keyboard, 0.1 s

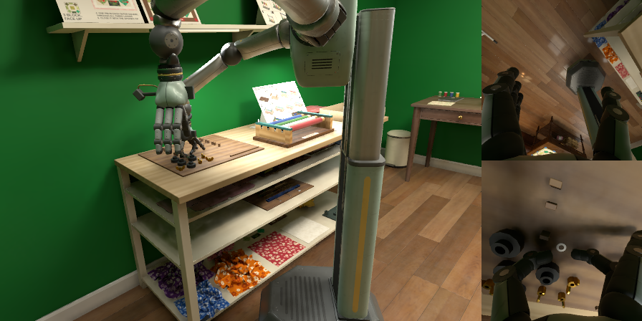R -281 487 1449, 1 100 -2, 46 1 89, 26, tips 0 -22 129, 23 103 129, 0 21 131, -23 102 129. L -170 210 765, 0 100 0, 13 0 99, 126, tips 0 76 145, 23 -74 147, 0 -74 147, -23 -74 147. Base. Camera 503, -2 34 94, 100 5 0

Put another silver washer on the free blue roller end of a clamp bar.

R> f3
